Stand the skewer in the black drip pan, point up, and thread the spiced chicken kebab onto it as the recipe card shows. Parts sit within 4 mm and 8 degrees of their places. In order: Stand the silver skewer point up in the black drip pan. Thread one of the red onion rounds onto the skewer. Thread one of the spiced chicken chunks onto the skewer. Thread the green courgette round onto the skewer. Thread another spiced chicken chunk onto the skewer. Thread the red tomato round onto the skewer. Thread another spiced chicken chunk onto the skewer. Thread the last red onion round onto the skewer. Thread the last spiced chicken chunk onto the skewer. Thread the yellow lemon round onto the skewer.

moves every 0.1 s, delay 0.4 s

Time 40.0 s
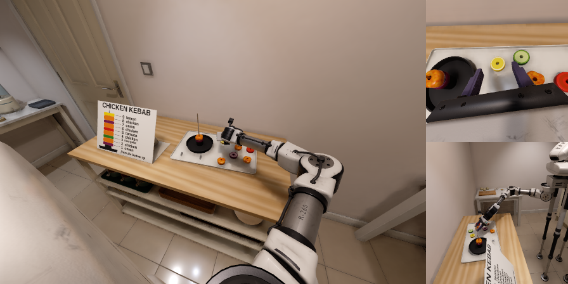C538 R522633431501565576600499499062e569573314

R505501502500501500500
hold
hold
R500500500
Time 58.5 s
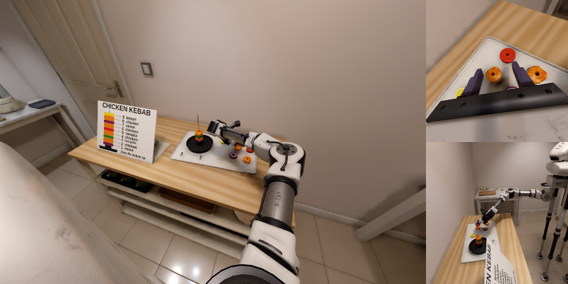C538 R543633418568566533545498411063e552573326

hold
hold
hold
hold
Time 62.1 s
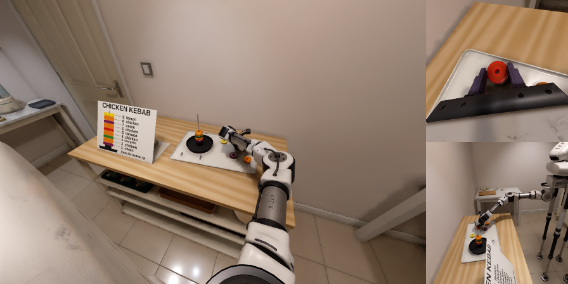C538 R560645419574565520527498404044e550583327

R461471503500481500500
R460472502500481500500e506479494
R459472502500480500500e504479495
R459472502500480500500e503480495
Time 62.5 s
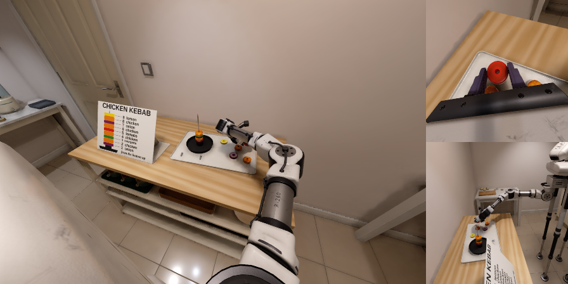C538 R552632420571565528538499408044e552575326

R458472502500480500500e501481496
R457471502500481500500
R457472502500481500500
R458472502500480500500
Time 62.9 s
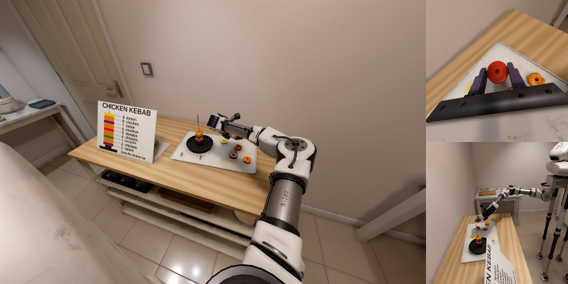C538 R537620421560565546562499421044e555566324

R458472501500480500500
R458471501500480500500
R457471501500480501500e497487498
R457472501500480500500e495487499
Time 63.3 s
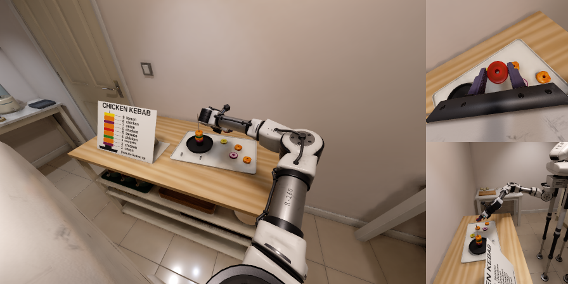C538 R519609421546565561581499441044e555559322

R457472500500481500500e494489500
R459474500500482500500e494492501
R469479500500486500500
R480486500500490500500
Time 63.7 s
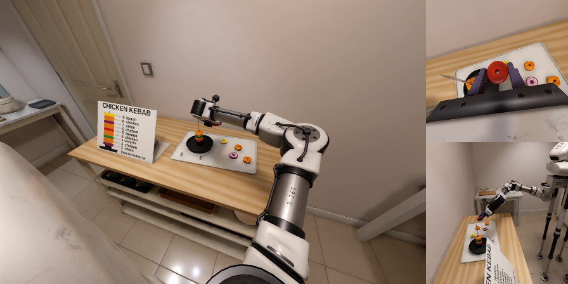C538 R502597422527566571594499466044e554554321

R490494500
R496497500500498501500
hold
R500500500
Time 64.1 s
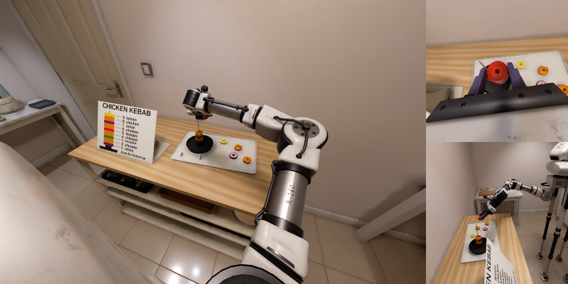C538 R488588422511566575599499487044e552550322

hold
hold
hold
R496498508
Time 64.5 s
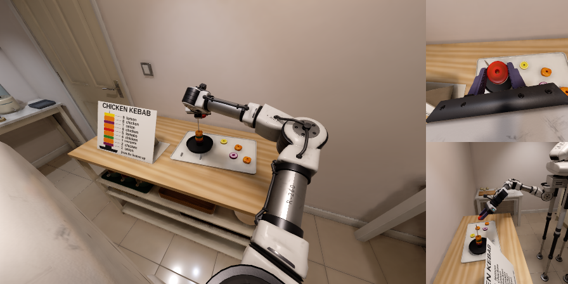C538 R486587422507566575600499491044e551550321

R491497516
R485496523
R484497526
R487500522
R492506515
R496511507
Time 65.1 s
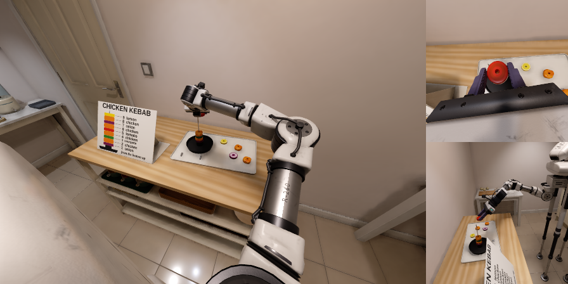C538 R484586426508566575600499490044e548551323

R499515503
R500518500e502505500
R500521500
R500530500
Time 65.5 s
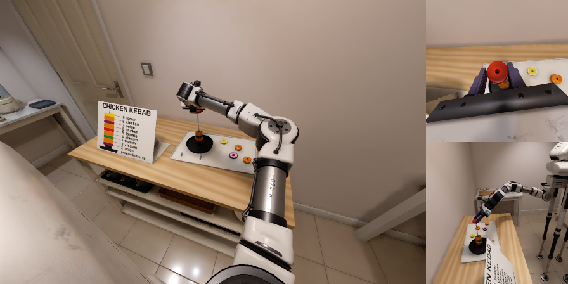C538 R479587434508566575600499490044e540553328

R500540500
R500547500
R500546499500499500500e503521503
R500538499e502516502
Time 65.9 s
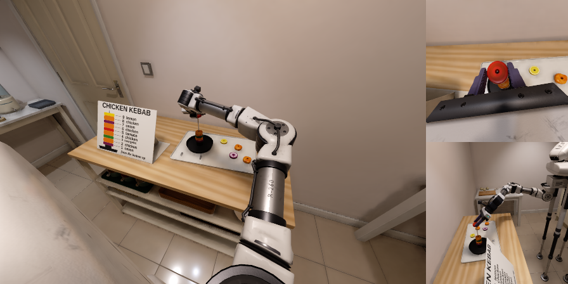C538 R479595435508566575600499491044e540556329

R500527500e500512502
R500518500e499509502
R500512500500500500519
R500507499
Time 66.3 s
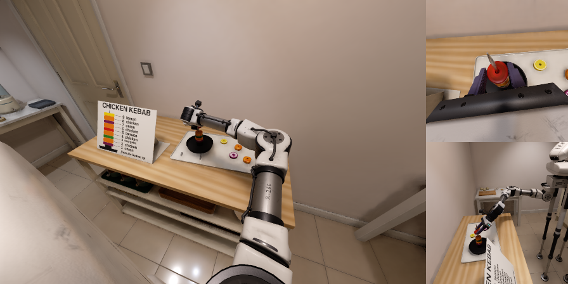C538 R479613434507566575600499491044e541564330

hold
hold
hold
hold
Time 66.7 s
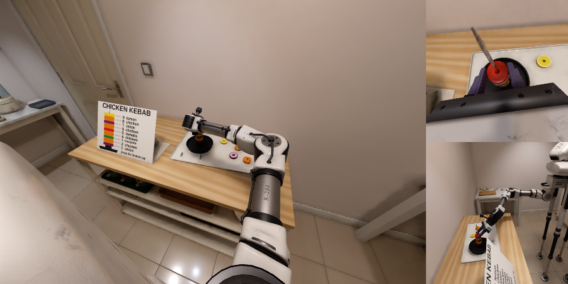C538 R479620434507566575600499491044e541569331

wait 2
R499495493
R499490484
R502487477
R507489475
R517496477
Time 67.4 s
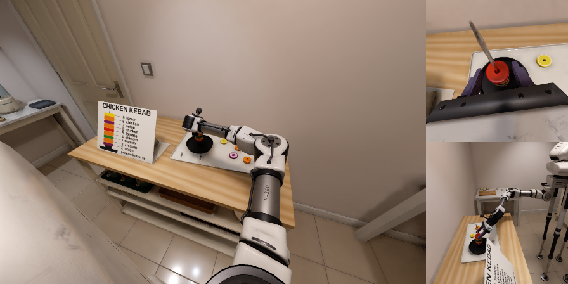C538 R479620434507566575600499491063e541569331

R526503480499501500500e526494485
R538510480e533498480
R545513478499500500500e538500475
R550516476e541501470
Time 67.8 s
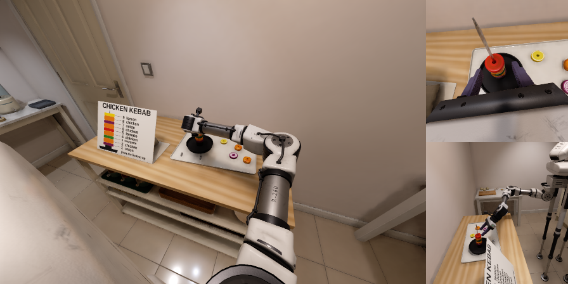C538 R480616425507566575600499491063e547566328

R550516476499500500500e539502468
R550516477
R550515477
R551516476499500500500
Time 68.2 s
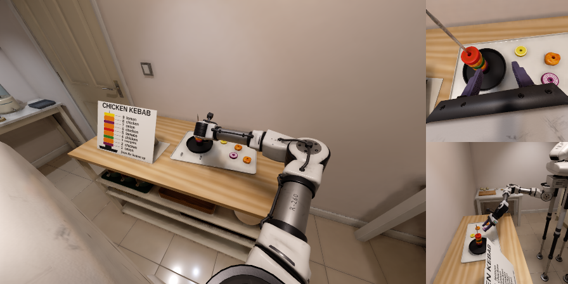C538 R496619416507566575600499491063e560564320

R551515476
R550515476499501500500
R550515477499501500500
R548515478
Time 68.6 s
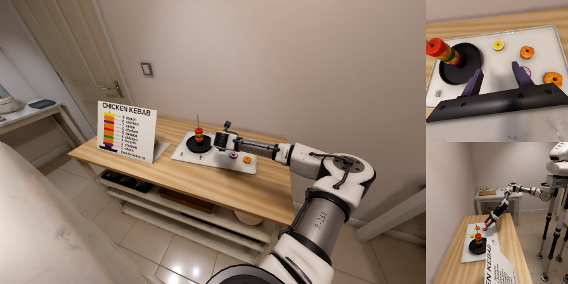C538 R516625406507567574600499491063e575566306

R544513480499500500500
R533510484
R520506490
R510504495
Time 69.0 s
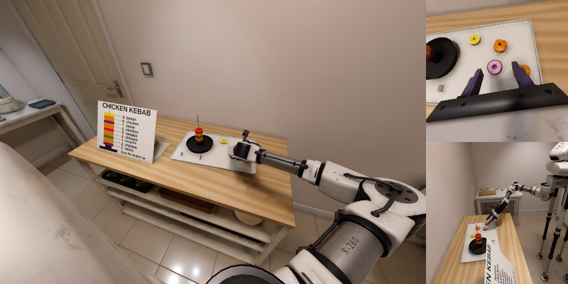C538 R536631397508568573599500490063e587568290

hold
hold
R501500500
hold
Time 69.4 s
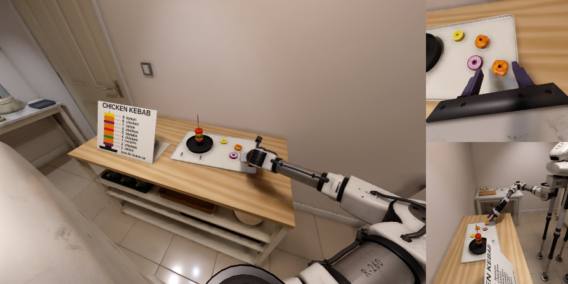C538 R548635391507568573599500490063e593568278

hold
hold
R500509505
R501518510
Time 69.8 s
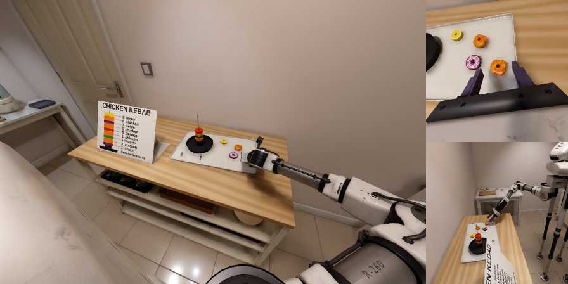C538 R549635391507568573599500490063e593568277

R501524514
R501523513
R501519511
R501514508
R501508504
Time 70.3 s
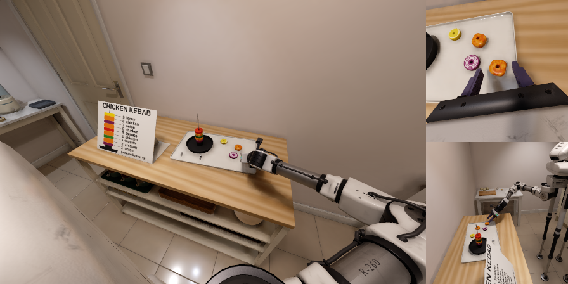C538 R549639393508568573599500490063e593571279

hold
hold
R499499500500500500478
hold
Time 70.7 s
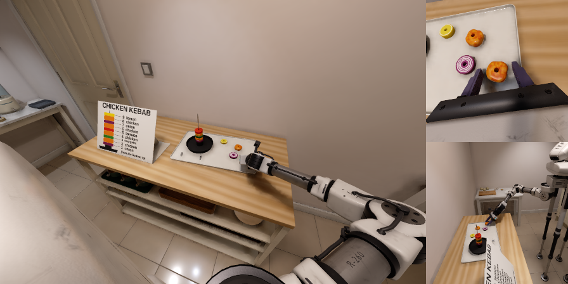C538 R549647397507568573600500490063e591577283

R500500500
hold
hold
hold
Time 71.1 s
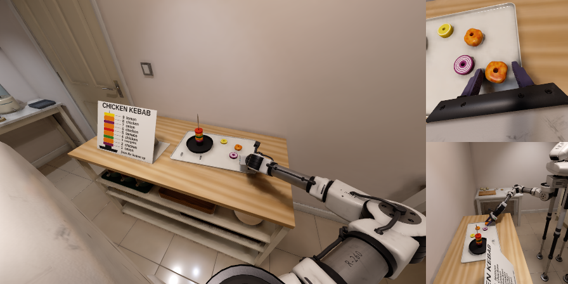C538 R549647398508568573599500490063e591578283

hold
R500500500500500500496
hold
hold
hold
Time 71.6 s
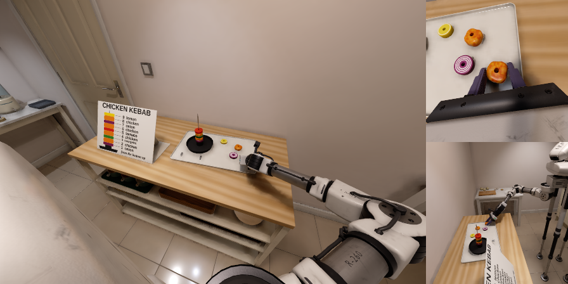C538 R549647397507568573599500490044e591578283

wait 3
R500491500
R499481501
R494470503
R488466505
R478465509
R469467512
R462468514
R459467516
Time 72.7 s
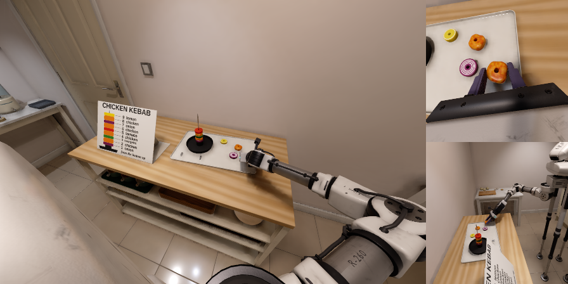C538 R548641398507568573599500490044e591573283

R457466517e477479530
R457466517e475478529
R457466516
R457466516500499500500
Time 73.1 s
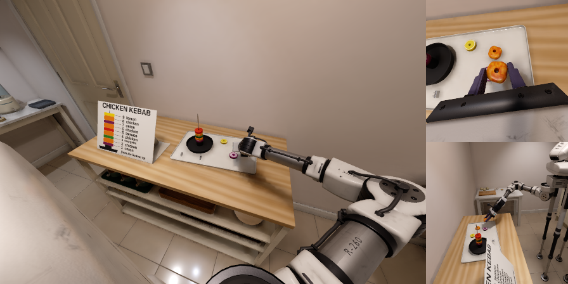C538 R539629402508568573599500490044e586564290

R457466516
R457466517
R457467517
R457466517
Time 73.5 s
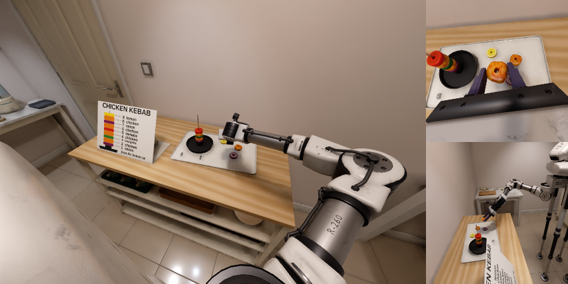C538 R520614409508568573599499490044e576556302

R460467515e469498523
R463470513e471502521
R473479510e478501515
R483487507e484497509
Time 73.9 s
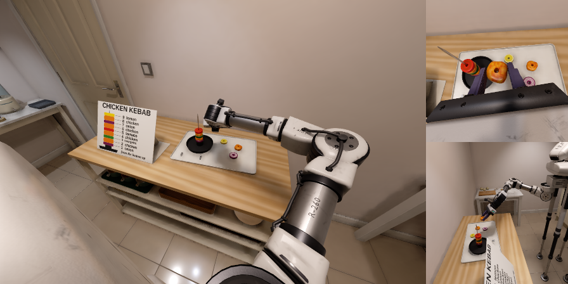C538 R503600416507568573600499491044e564551312

R492493504e492497504
R497497502
hold
R499500500
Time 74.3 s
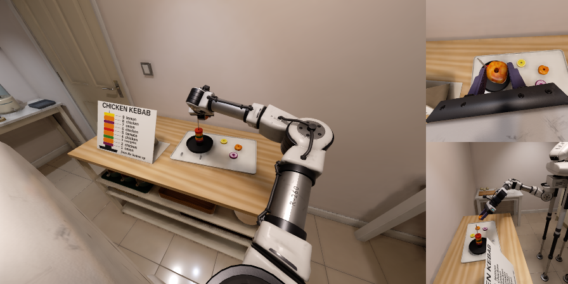C538 R488589421507569572600499491044e553550321

hold
hold
hold
R495498508
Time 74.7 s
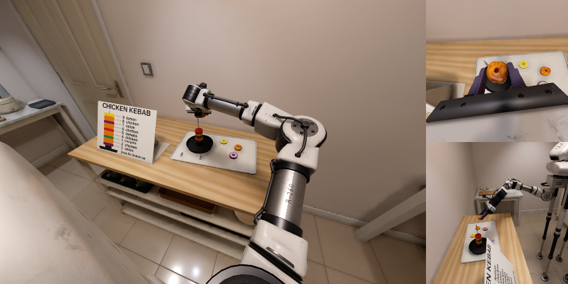C538 R486587423508568573600499491044e550549322

R489497517
R484496525
R483497526
R487502520
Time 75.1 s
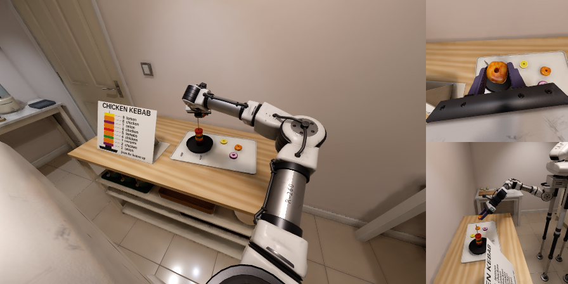C538 R486587423507568573600499491044e550549322

R492509512
R498514506
R499517502
R500523500e503506500
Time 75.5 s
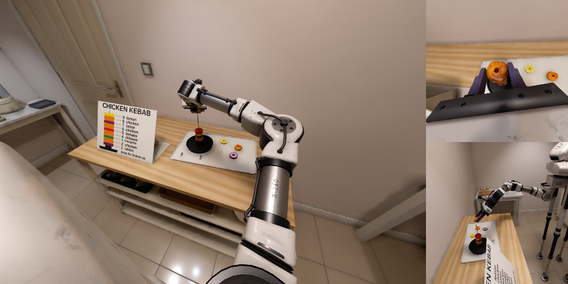C538 R480586432507569572600499491044e541551327

R500530499
R500540500
R500547500
R500543500
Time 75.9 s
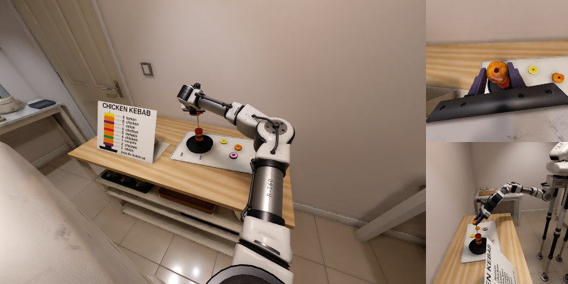C538 R479591435508568573600499491044e538555329

R501533500
R500521500
R500515499500500500519
R500508499
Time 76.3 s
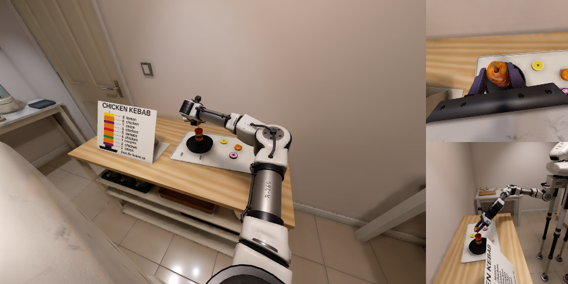C538 R478608434508568573600499491044e540561330

hold
hold
hold
hold
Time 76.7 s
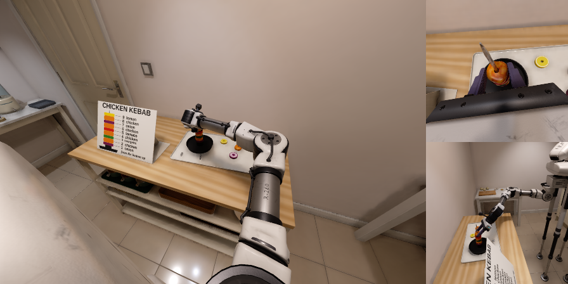C538 R479617434508568573600499491044e540566331

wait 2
R499495493e504492497
R499491485
R501488479
R505490478
R511496480
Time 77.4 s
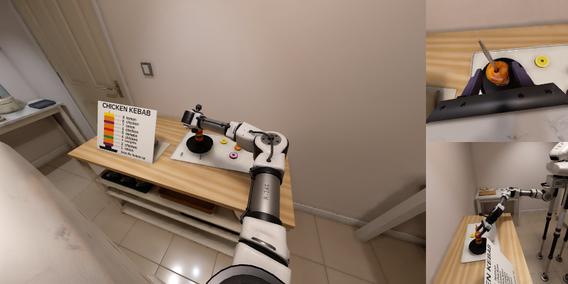C538 R479617434508568573600499491063e540567331

R518503483500499500500
R528511484
R536516483500498500500e534503480
R543520481e538503475
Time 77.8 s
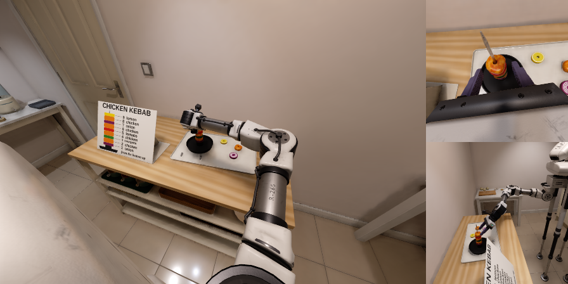C538 R479613427508568573600499491063e545563328

R546522480500498500500
R547522480
R546522480
R546522480500498500500
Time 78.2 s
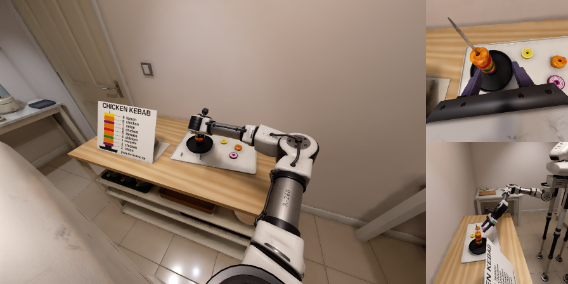C538 R489616420506568573600499492063e556563322

R546522480
R545521481500498500500
R540519482e522504470
R530514487
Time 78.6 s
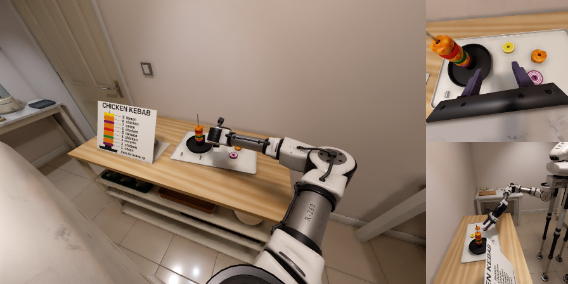C538 R506623413505568574600499494063e571566310

R519509491
R509505496
R504502498
hold
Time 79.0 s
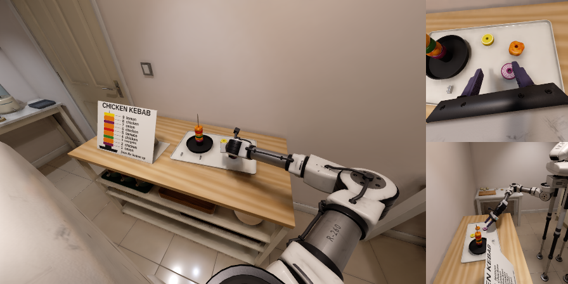C538 R523632404503568574600500497063e583570297

R501500500
hold
R500500500500499500500
R500500500
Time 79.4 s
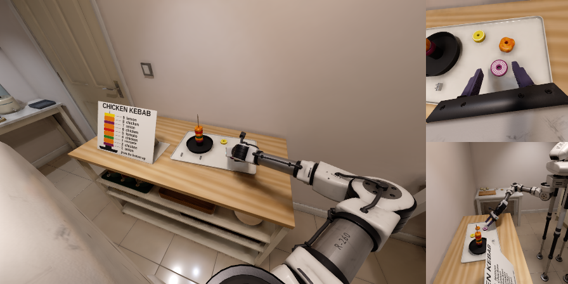C538 R530636401502567574600500497063e586571293

hold
hold
R500509505
R500518511
R499524514
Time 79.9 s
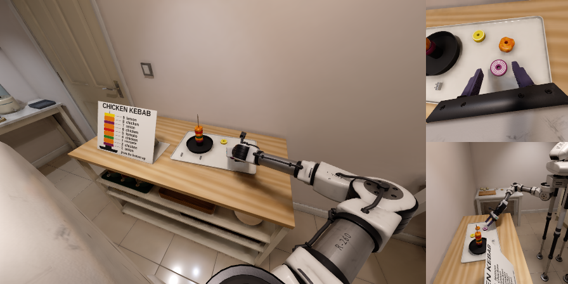C538 R531636401502568574600500498063e586570292

R499523513
R500519510
R500514508
R500507505
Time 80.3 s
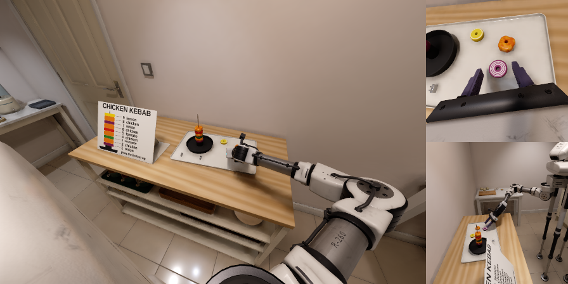C538 R531639403502568574600499498063e585573294

hold
hold
R500500499500500500481
R500500500
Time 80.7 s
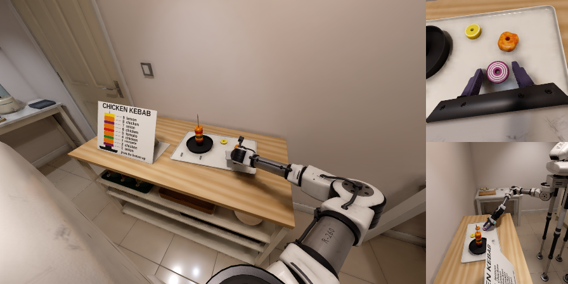C538 R531648408502568574600500498063e583579298

hold
hold
hold
hold
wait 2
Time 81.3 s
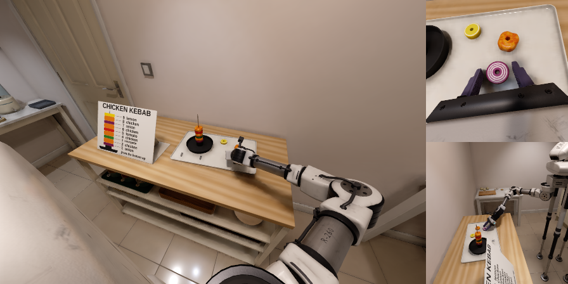C538 R531648408502568574600500498059e583579298

R500491500500500500494
R499481500
R496471501
R491467503
R483465505
R476464508
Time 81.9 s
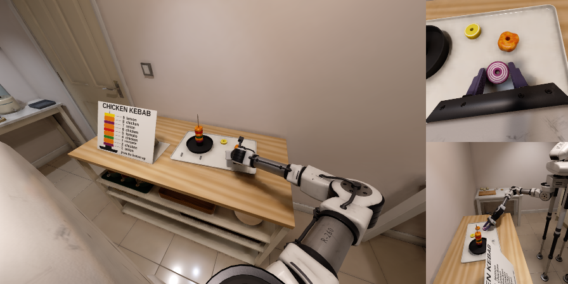C538 R531647408502568574600500498049e583578298

R470463510
R466461511
R464460511
R464460511
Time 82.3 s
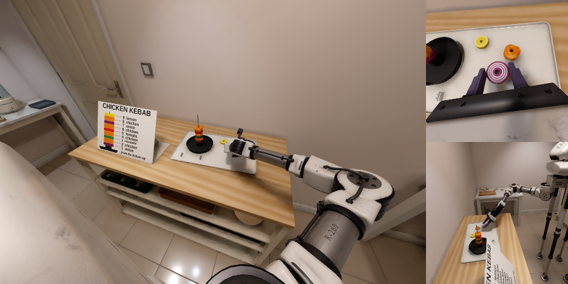C538 R527634409502568574600500498049e581570299

R465461511
R465460512
R465460512
R464461511e471480516
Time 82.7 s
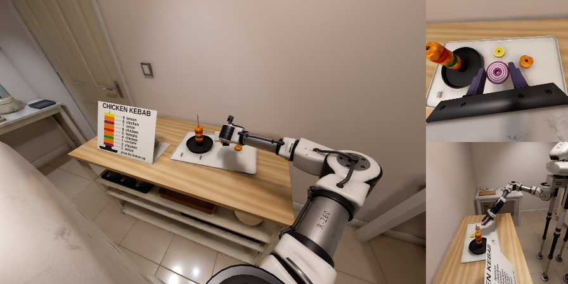C538 R514619413502568574600499498049e574561306

R466463510e471481514
R469466510e475492514
R478474507e483504513
R486484505e490506509
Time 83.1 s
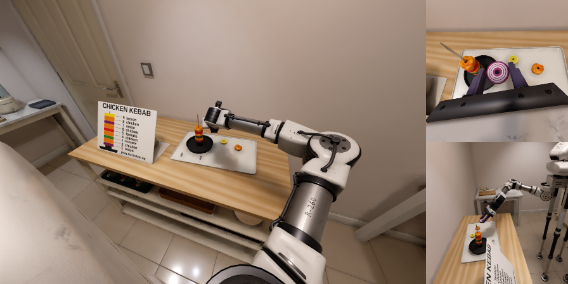C538 R500603418502568573600499498049e564554314

R494492503
R497497501
hold
R500500500
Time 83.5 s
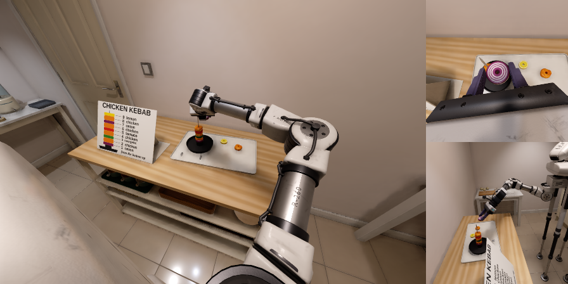C538 R488589422502568573600499498049e554550320

hold
hold
hold
R495499508
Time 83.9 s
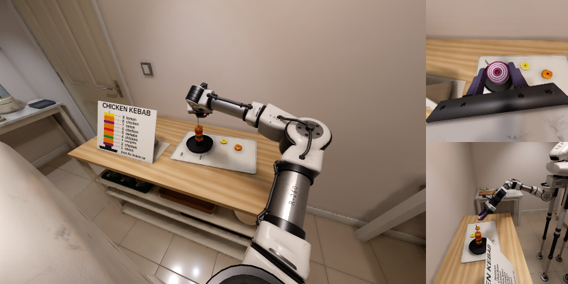C538 R486587423502568574600499498049e553550321

R490497516
R485496523
R484496525
R486501521
R491507514
R496512507
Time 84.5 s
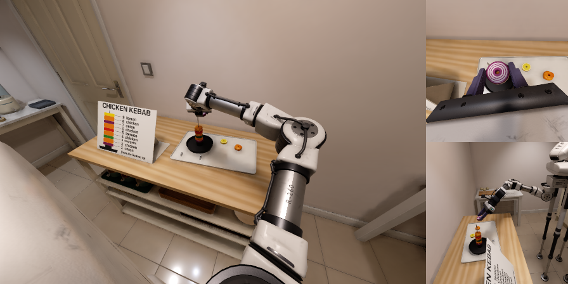C538 R484586426502568573600499498049e550551323

R499515502
R500518500
R500523500e502507501
R500532500e502511502
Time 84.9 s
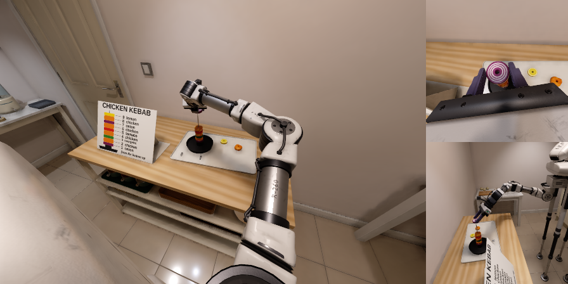C538 R479587434503568573600499498049e541553327

R500538500e503517503
R501536500e503517503
R500528500e501511502
R499519499e501508501
